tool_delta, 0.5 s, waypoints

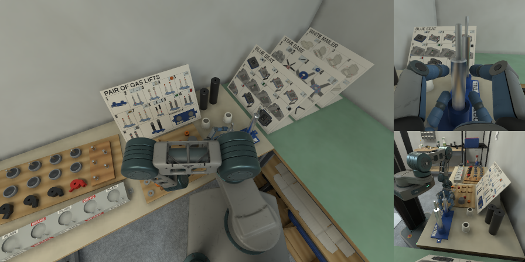R 146 684 412, 80 2 60, 41 70 -58, 60, tips 0 -39 157, 39 0 158, 0 40 157, -39 0 157. Base. Head 1 57. Camera 786, 0 84 55, 100 0 0

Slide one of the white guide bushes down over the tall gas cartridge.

R513488425484502513498t500500501i499500500m500499500r501500500 B500500500 E500500
